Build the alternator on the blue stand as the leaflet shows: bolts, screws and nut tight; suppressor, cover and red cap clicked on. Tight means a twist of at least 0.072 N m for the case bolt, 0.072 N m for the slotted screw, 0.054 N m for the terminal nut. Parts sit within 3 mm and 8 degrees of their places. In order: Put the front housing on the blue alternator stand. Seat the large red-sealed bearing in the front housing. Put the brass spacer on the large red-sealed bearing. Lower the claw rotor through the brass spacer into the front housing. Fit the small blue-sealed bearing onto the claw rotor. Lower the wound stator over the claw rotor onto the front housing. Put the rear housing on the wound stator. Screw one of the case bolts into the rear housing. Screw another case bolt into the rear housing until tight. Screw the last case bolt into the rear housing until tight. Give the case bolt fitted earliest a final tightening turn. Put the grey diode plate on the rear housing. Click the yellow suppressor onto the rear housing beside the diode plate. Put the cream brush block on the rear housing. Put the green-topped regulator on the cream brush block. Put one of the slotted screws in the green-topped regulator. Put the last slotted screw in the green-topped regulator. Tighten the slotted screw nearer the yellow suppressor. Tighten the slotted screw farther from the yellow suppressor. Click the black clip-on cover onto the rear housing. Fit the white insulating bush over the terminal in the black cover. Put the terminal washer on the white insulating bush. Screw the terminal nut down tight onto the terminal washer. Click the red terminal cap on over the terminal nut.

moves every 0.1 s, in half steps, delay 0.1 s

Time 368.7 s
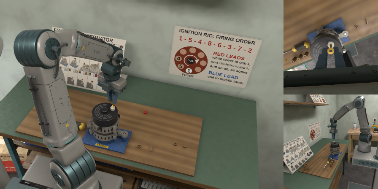C542 R479713476499600500582501443016e438608414

R500504500
hold
hold
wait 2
R498504500
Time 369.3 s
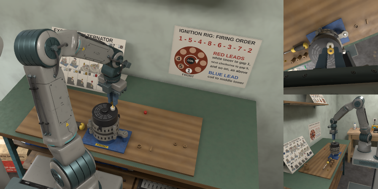C542 R479714476499600500582501443016e438608415

R499508502
R500510500
R502512500
R502512500
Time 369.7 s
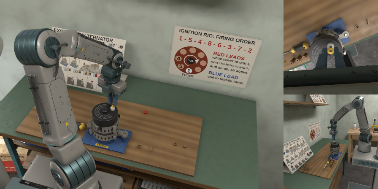C542 R479716476499600500582500443016e438609416

R500512500
R500500500
R500494500
hold
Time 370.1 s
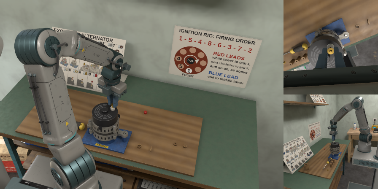C542 R479717477500600500582501443016e437609417

hold
hold
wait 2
R500498500
R500496500
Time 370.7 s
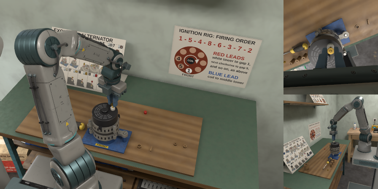C542 R479717477499600500582501443016e438609417

R500496500
hold
R500504500
R500508500
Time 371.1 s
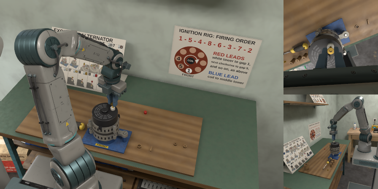C542 R479716477499600500582501443016e438609416

R502512500
R500512500
R500512498
R500512498
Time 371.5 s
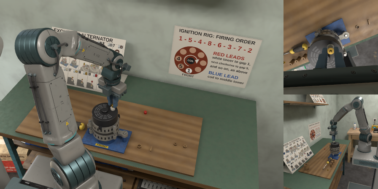C542 R479718477499600500582501443016e437610418

R502512500
R500512502
R500510500
R500506500
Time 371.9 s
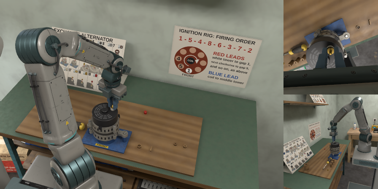C542 R479721477499600500582501443016e437610420

R500500500
hold
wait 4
R502500500500500500510
hold
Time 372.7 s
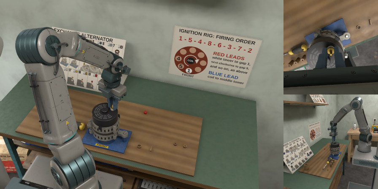C542 R479721477499600500582501443016e437611420

hold
hold
hold
R500492500
R498484499
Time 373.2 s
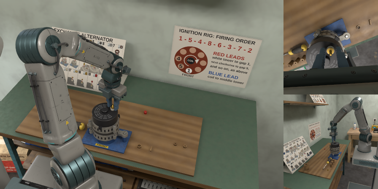C542 R479721477499600500582501443026e437611420

R490464500500496500500
R476452504500488500500
R450466508500476500500
R422494511500464500500
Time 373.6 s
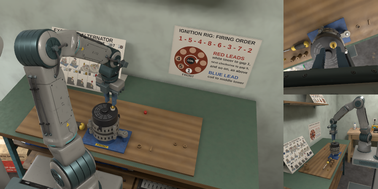C542 R476714477499600500585501447026e438608414

R403518516500456500500
R395532517500452500500
R395542515498452500500e461514516
R397548515500452500500e454518522
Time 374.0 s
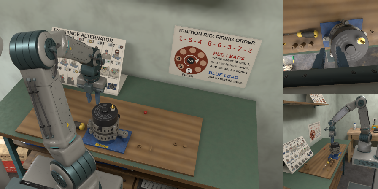C542 R456718479500600500597500476026e436608411

R399554515500452502500e453520526
R402558514500454502500
R405560515500456502500
R405562515500456500500
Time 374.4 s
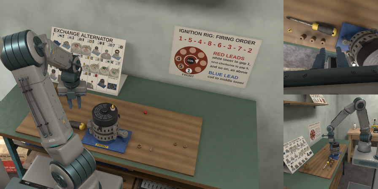C542 R435729482500600500599500510026e426612416

R405562515500456500500
R405562515500456502500
R405560515500456502500e450540533
R407560515500456502500e450544531
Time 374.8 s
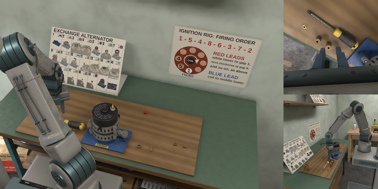C542 R415742484500600499591500541026e416619423

R409558514500458502500
R419554514500462502500
R437546511502470500500
R454540507502478500500
